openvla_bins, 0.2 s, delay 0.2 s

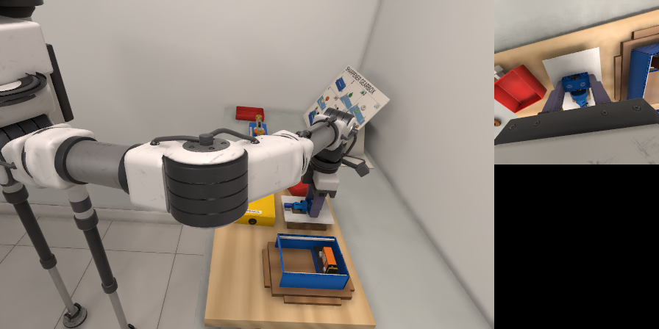R 165 103 710, -9 82 56, 1 56 -83, 45. Base. Camera 546, 9 -82 -56

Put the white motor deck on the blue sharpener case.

128 136 93 128 128 128 82 128 128 128
